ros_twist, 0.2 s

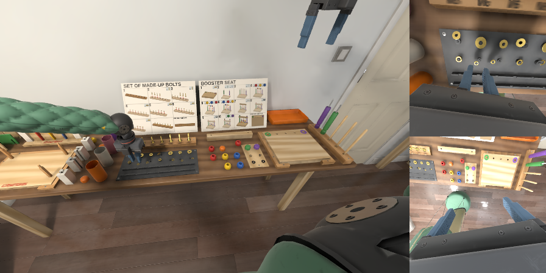R 491 -554 525, 0 0 -100, 0 -100 0, 110. L 717 66 44, 0 0 -100, -46 -89 0, 22. Base. Camera 138 -36 619, 69 -30 -66, -40 -92 0

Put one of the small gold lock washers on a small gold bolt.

right_twist: {linear: {x: -0.003, y: -0.006, z: -0.001}, angular: {x: 0.00, y: 0.00, z: 0.00}}
right_gripper: {position: 0.110}
left_twist: {linear: {x: -0.006, y: 0.006, z: -0.001}, angular: {x: 0.00, y: 0.00, z: 0.00}}
left_gripper: {position: 0.022}
cmd_vel: {linear: {x: 0.000, y: 0.000}, angular: {z: 0.00}}
